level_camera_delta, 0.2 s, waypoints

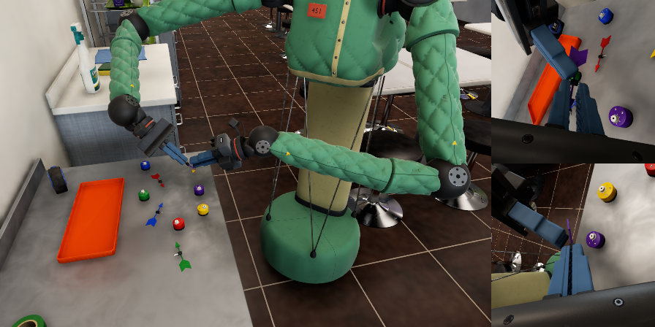R -182 530 780, 74 63 -23, -62 51 -60, 1. L -142 530 771, -93 36 6, 36 87 34, 9. Camera 639, 0 57 82, 100 0 0

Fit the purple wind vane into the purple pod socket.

R500499500500500500499 L525491498503499499501
